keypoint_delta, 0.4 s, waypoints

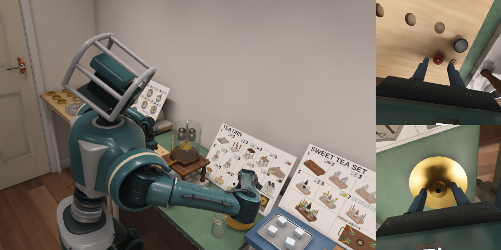R 289 884 897, 0 100 0, 69 0 -72, 60. L -154 846 1237, 0 100 0, 69 0 -73, 47. Base. Camera 907, 3 45 89, 100 -7 0

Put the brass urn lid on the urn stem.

R500500500540500458460500542 L500500500
